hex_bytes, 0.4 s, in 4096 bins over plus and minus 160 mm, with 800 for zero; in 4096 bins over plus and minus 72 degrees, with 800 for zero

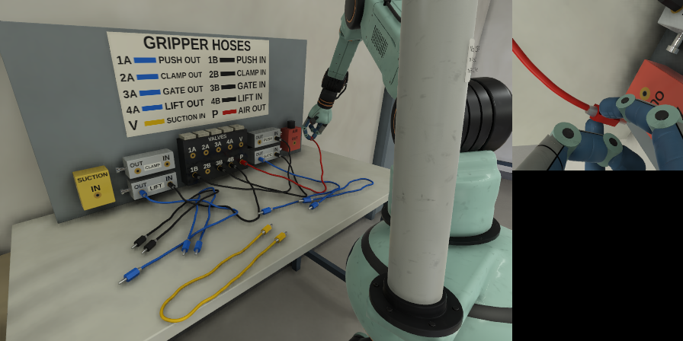R 232 295 1098, -19 93 32, -45 -38 81, 19, tips 0 29 103, 12 4 143, -12 3 144. Base. Camera 413, 0 37 93, 100 1 0

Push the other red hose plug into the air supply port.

953840A2D77D863729F79800800800800800800800800800800800800
